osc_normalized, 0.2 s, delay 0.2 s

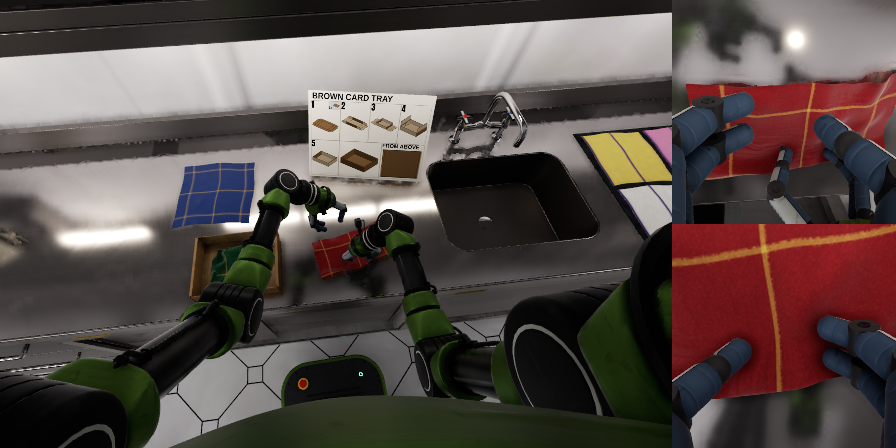R 466 -142 18, 14 1 -99, 16 -99 1, 46, tips 0 -31 146, 12 30 146, -12 34 146. L 565 -65 88, -10 -26 -96, 15 -96 24, 40, tips 0 29 145, 12 -28 146, -12 -28 146. Base. Camera 98 -10 928, 48 -7 -88, -15 -99 0

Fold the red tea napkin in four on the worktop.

[0.000, 0.000, 0.000, 0.000, 0.000, 0.000, 0.49, 0.000, 0.019, 0.000, 0.000, -0.019, 0.000, 0.000, -0.009, 0.001, 0.000, 0.000, 0.000, 0.000, 0.000, 0.000, 0.37, 0.000, 0.000, 0.000, 0.000, 0.000, 0.000, 0.000, 0.000, 0.000, 0.000, 0.000, 0.000]
